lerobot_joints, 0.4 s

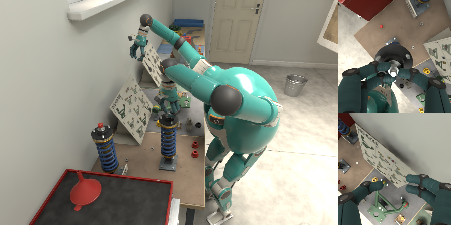R joints 144 124 -86 101 106 -102 91, 380 -516 409, 37 7 -93, 17 -98 0, 42, tips 0 -30 129, 12 29 130, -12 29 130. L joints 139 44 -83 101 -60 88 14, 398 -17 322, 0 0 -100, 32 -95 -1, 6, tips 0 14 129, 12 -15 131, -12 -4 129. Torso joints 417. Base. Camera 741 686 895, -36 -73 -58, -90 44 0
{"right_j1.pos": 143.7, "right_j2.pos": 123.7, "right_j3.pos": -86.5, "right_j4.pos": 101.4, "right_j5.pos": 106.3, "right_j6.pos": -102.4, "right_j7.pos": 91.1, "right_grip.pos": 33, "right_thumb_x.pos": 0.0, "right_thumb_y.pos": -30.4, "right_thumb_z.pos": 129.4, "right_index_x.pos": 11.5, "right_index_y.pos": 28.9, "right_index_z.pos": 130.3, "right_middle_x.pos": -11.5, "right_middle_y.pos": 28.7, "right_middle_z.pos": 130.2, "left_j1.pos": 138.7, "left_j2.pos": 43.9, "left_j3.pos": -83.1, "left_j4.pos": 100.5, "left_j5.pos": -60.1, "left_j6.pos": 87.7, "left_j7.pos": 13.7, "left_grip.pos": 5, "left_thumb_x.pos": 0.0, "left_thumb_y.pos": 14.0, "left_thumb_z.pos": 128.9, "left_index_x.pos": 11.5, "left_index_y.pos": -14.8, "left_index_z.pos": 130.7, "left_middle_x.pos": -11.5, "left_middle_y.pos": -3.8, "left_middle_z.pos": 128.7, "t1.pos": 416.9, "forward.pos": 0.0, "left.pos": 0.0, "turn_left.pos": 0.0}

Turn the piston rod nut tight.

{"right_j1.pos": 143.6, "right_j2.pos": 123.4, "right_j3.pos": -86.6, "right_j4.pos": 101.1, "right_j5.pos": 106.3, "right_j6.pos": -102.3, "right_j7.pos": 91.0, "right_grip.pos": 34, "right_thumb_x.pos": 0.0, "right_thumb_y.pos": -31.0, "right_thumb_z.pos": 129.4, "right_index_x.pos": 11.5, "right_index_y.pos": 29.8, "right_index_z.pos": 129.5, "right_middle_x.pos": -11.5, "right_middle_y.pos": 29.6, "right_middle_z.pos": 129.7, "left_j1.pos": 133.5, "left_j2.pos": 43.2, "left_j3.pos": -76.7, "left_j4.pos": 99.8, "left_j5.pos": -64.3, "left_j6.pos": 92.6, "left_j7.pos": -39.5, "left_grip.pos": 0, "left_thumb_x.pos": 0.0, "left_thumb_y.pos": 7.7, "left_thumb_z.pos": 125.3, "left_index_x.pos": 11.5, "left_index_y.pos": -2.8, "left_index_z.pos": 124.7, "left_middle_x.pos": -11.5, "left_middle_y.pos": -7.8, "left_middle_z.pos": 131.7, "t1.pos": 416.4, "forward.pos": 0.0, "left.pos": -0.1, "turn_left.pos": 0.0}
